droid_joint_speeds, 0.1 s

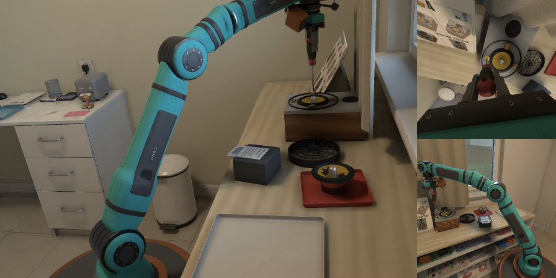R joints -51 28 52 0 100 -160, 599 669 302, 0 0 -100, 52 -85 0, 31. Camera 740 -870 641, -33 86 -39, 94 30 -13

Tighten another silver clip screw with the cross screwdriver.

[0.00, 0.00, 0.04, 0.00, -0.02, 0.26, 0.80]
